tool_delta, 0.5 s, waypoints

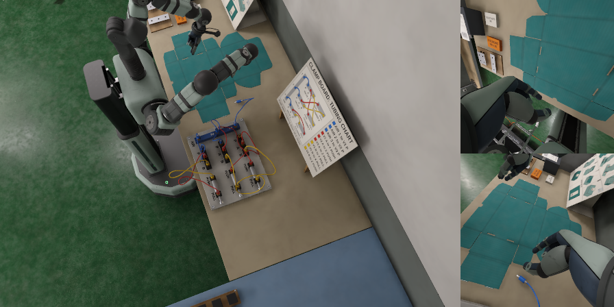R -47 1418 917, -35 84 -40, -8 40 91, 13, tips 13 22 105, 13 58 106, 5 36 62, -8 34 56. L -239 1418 1040, -33 66 -67, 27 -62 -74, 13, tips 13 -22 104, 13 -58 106, 5 -37 62, -9 -34 56. Base. Camera 2408, -4 94 34, 100 4 0

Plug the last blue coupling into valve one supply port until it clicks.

R422528630498502524501t500500500i499500500m500500499r500501500 L500500500500500500500t500500500i500500500m500500500r500500500 B500500500
